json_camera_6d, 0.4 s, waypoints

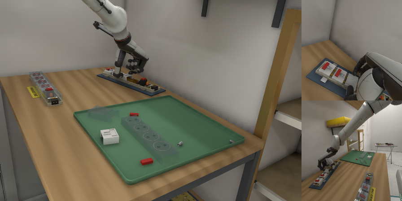R -110 -103 1116, -21 87 45, 64 -22 74, 22, tips 23 37 154, 24 96 155, 9 64 89, -15 61 80, -31 60 72. Camera 365, 8 -92 -38
{"arm": {"position": [-0.110, -0.103, 1.116], "rotation": [-0.739, -0.443, 0.507, 0.639, -0.222, 0.737], "gripper": 0.022, "thumb": [0.023, 0.037, 0.154], "index": [0.024, 0.096, 0.155], "middle": [0.009, 0.064, 0.089], "ring": [-0.015, 0.061, 0.080], "little": [-0.031, 0.060, 0.072]}}

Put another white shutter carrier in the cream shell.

{"arm": {"position": [-0.113, -0.097, 1.119], "rotation": [-0.747, -0.433, 0.504, 0.630, -0.221, 0.744], "gripper": 0.007, "thumb": [0.026, 0.052, 0.150], "index": [0.026, 0.083, 0.151], "middle": [0.009, 0.064, 0.089], "ring": [-0.015, 0.061, 0.079], "little": [-0.031, 0.059, 0.073]}}
